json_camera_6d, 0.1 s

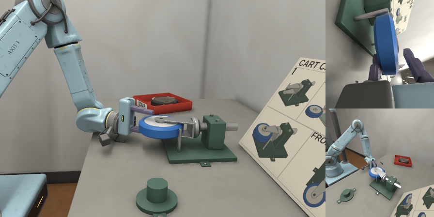R -42 60 721, 93 18 -32, 9 -96 -28, 46. Base. Camera 305, 4 -96 -27
{"arm": {"position": [-0.042, 0.060, 0.721], "rotation": [0.361, -0.231, 0.904, 0.090, -0.956, -0.280], "gripper": 0.046}, "base": [0.000, 0.000, 0.000]}

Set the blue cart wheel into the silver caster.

{"arm": {"position": [-0.056, 0.059, 0.726], "rotation": [0.360, -0.231, 0.904, 0.089, -0.956, -0.280], "gripper": 0.046}, "base": [0.000, 0.000, 0.000]}
